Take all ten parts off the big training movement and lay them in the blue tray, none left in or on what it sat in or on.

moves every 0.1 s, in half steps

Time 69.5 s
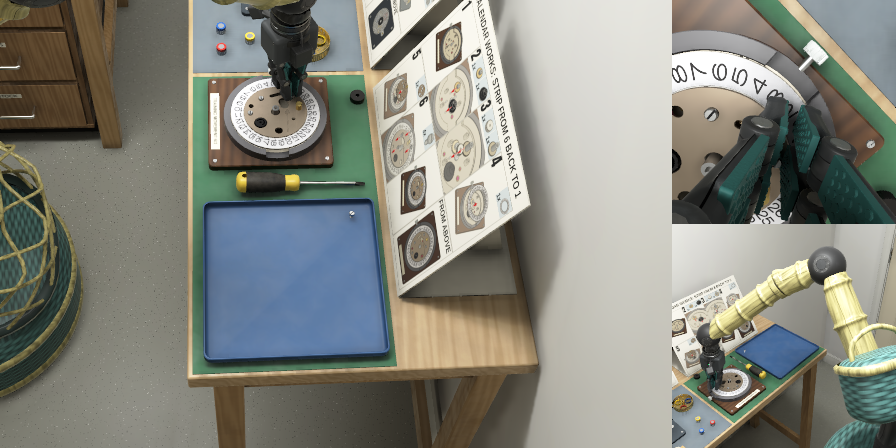C558 R497835523500600501580500560008e424708457

R491500488501394502500
R495500487501394504500
R497500486503398501500
R500500489503418501500
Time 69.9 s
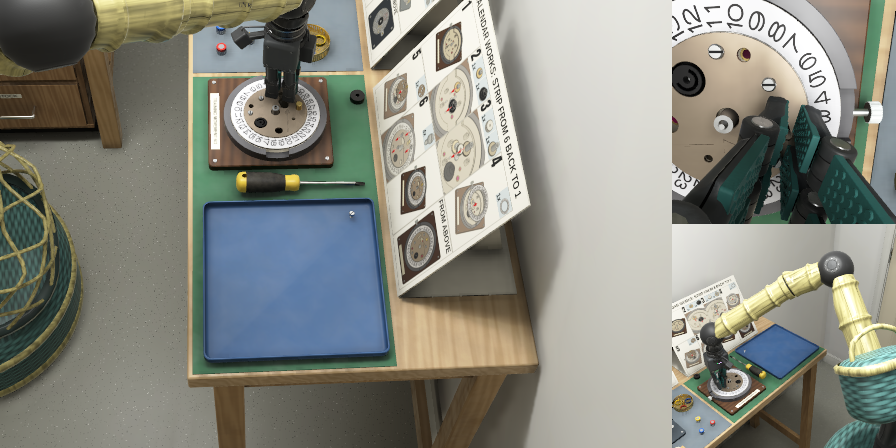C558 R495835520498600500522501598008e427718441

R502500493500444500510
R501500497500472500506
R501496502500494500500e501508491
R500484504500516500500
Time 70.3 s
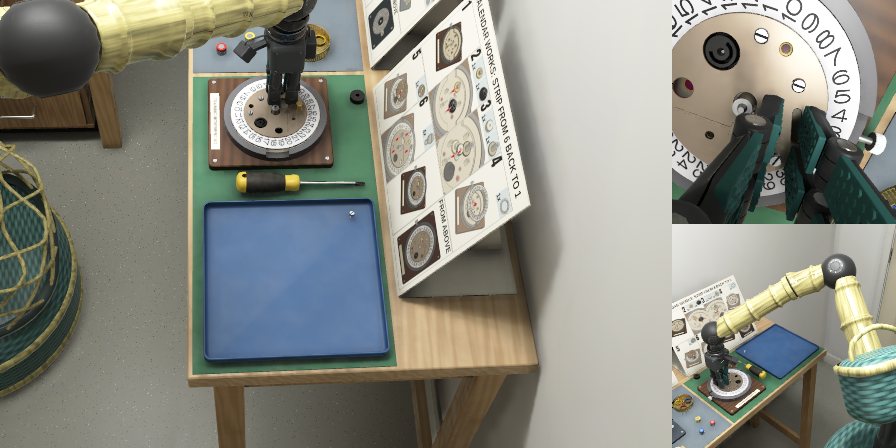C558 R495834518499600500487500599014e428722437

R498476507500536500503
R500482511500568500500
R502494516498594501500
R506500517498606501500
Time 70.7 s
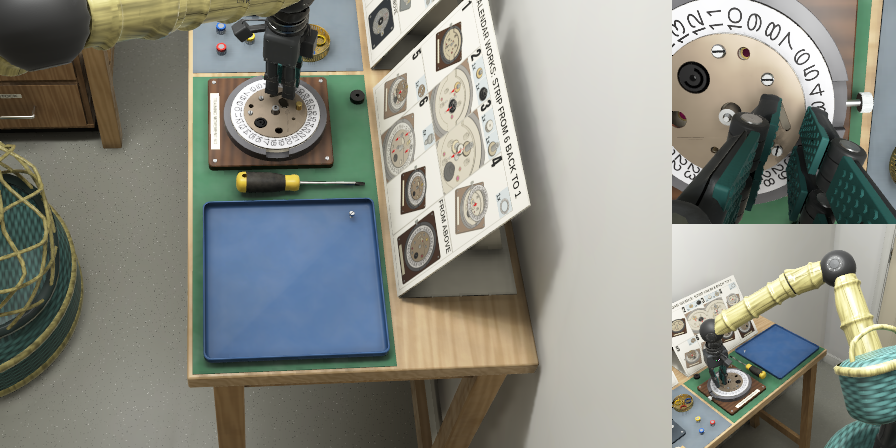C558 R495831520499600500526500597017e425714445

R509502513500608500500
R512504510499608498500
R512510510497608499500e491468576
R514516508498608501500e493474578
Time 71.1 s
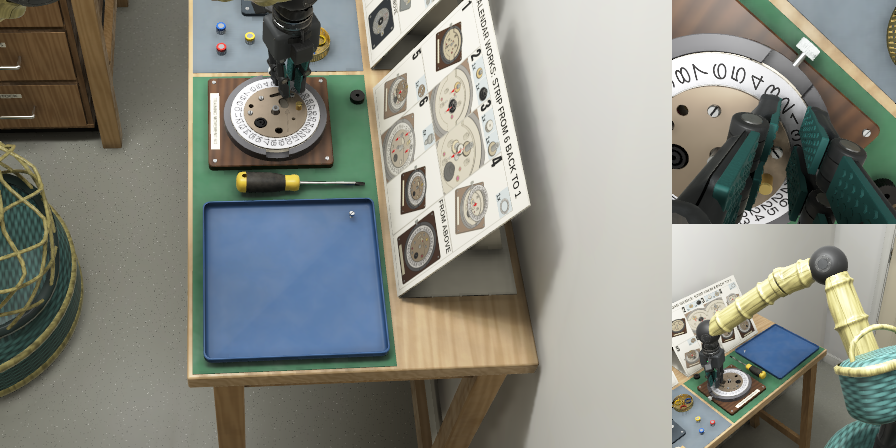C558 R498832523499600501593500537017e422706461

R516516502500608500500
R516508498499606498500
R514500497497600499483
R507500497500560500500
